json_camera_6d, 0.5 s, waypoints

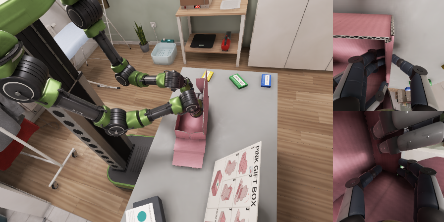R 194 -52 1052, 39 -34 86, -11 -94 -32, 34, tips 0 -23 146, 12 30 147, -12 26 147. L 155 -64 1100, 48 62 62, 26 -77 58, 7, tips 0 11 143, 12 -14 145, -12 -12 145. Base. Camera 1769, -19 -60 -78
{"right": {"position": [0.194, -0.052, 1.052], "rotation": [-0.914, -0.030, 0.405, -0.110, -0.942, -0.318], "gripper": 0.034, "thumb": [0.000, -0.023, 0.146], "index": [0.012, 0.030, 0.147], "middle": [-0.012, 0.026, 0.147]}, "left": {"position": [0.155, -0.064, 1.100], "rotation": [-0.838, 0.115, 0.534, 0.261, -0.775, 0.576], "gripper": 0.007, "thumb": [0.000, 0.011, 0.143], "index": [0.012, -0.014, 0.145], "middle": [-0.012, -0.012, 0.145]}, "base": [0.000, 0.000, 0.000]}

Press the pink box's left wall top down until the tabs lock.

{"right": {"position": [0.197, -0.046, 1.062], "rotation": [-0.912, 0.001, 0.409, -0.133, -0.946, -0.295], "gripper": 0.022, "thumb": [0.000, -0.024, 0.146], "index": [0.012, 0.015, 0.145], "middle": [-0.012, 0.019, 0.146]}, "left": {"position": [0.156, -0.062, 1.101], "rotation": [-0.839, 0.112, 0.533, 0.261, -0.776, 0.574], "gripper": 0.000, "thumb": [0.000, -0.007, 0.133], "index": [0.012, -0.006, 0.143], "middle": [-0.012, -0.002, 0.142]}, "base": [0.000, 0.000, 0.000]}
